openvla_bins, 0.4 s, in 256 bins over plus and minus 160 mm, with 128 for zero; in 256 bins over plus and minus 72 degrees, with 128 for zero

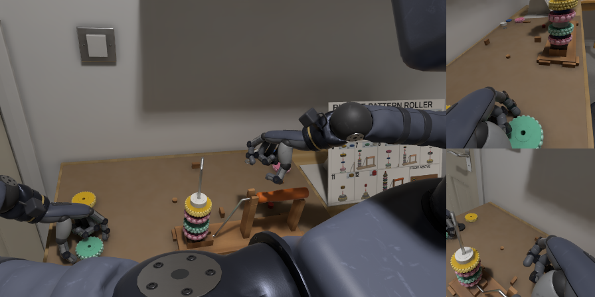R 77 54 730, -48 83 28, -56 -53 63, 26, tips 16 18 106, 16 75 107, 6 44 74, -10 40 66, -21 39 60. L -301 222 751, 26 91 32, -60 41 -69, 45, tips 15 -5 122, 15 -86 122, 6 -43 74, -10 -40 66, -21 -39 60. Base. Camera 670, 11 -81 -58

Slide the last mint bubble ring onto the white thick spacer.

128 128 128 128 128 128 70 128 128 128 128 128 128 128 128 128 128 128 128 128 128 128 129 132 130 128 128 128 85 128 123 121 129 132 122 128 128 128 128 128 128 128 128 128 128 128 128
